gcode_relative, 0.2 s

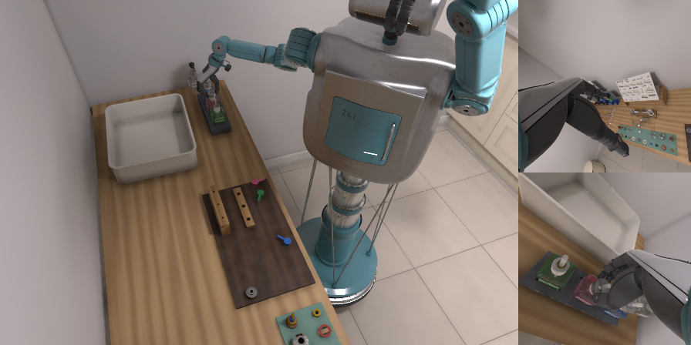R -94 -693 126, -13 15 -98, 60 -77 -20, 27, tips 15 27 124, 24 68 125, 6 69 125. L 415 60 867, 19 0 -98, -98 0 -19, 96, tips 15 12 123, 21 -106 124, 4 -106 125. Base. Camera 1007 134 1133, -59 -31 -75, -47 88 0

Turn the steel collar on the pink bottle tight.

T1 G91 G1 X-0.5 Y-0.7 Z0.6 A-0.1 B0.1 C-24.0 S12.3
T1 M100 (thumb) -0.8 -1.5 0.8
